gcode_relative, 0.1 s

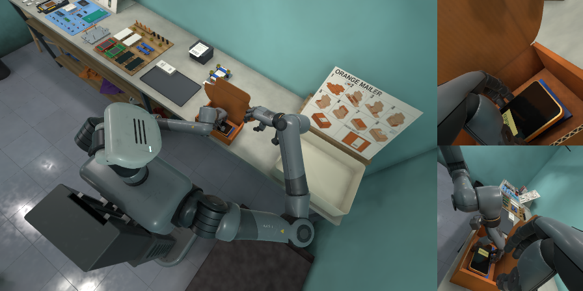R 522 -156 1032, 6 25 -97, 18 95 25, 35, tips 17 21 124, 26 73 125, 6 73 125, -15 73 121. L 553 11 836, 0 0 -100, -100 2 0, 66, tips 17 -3 124, 27 -86 125, 6 -86 125, -16 -81 120. Base. Camera 4 -237 1775, 41 17 -89, 55 -83 10

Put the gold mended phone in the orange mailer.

T1 G91 G1 X0.0 Y0.0 Z0.0 A0.0 B0.0 C0.0 S35.6
T2 G91 G1 X0.3 Y0.1 Z-3.8 A0.0 B0.0 C0.0 S50.8
T2 M100 (thumb) -1.4 -0.4 0.0
